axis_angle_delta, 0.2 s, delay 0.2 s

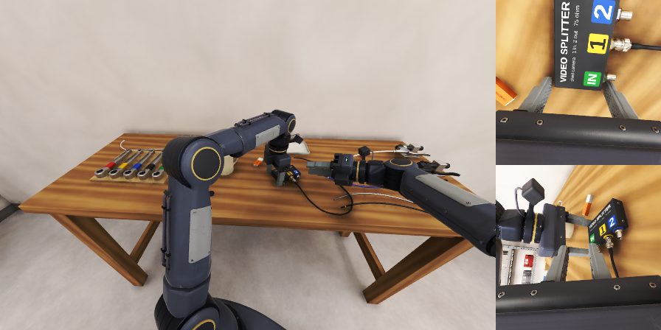R 543 70 96, 5 95 -30, 37 -30 -88, 28. L 529 193 18, 0 1 -100, -64 -77 -1, 74. Base. Camera 49 43 448, 69 39 -61, 49 -87 0

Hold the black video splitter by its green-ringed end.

left position: 0.0 0.0 -0.2; gripper: 3.4
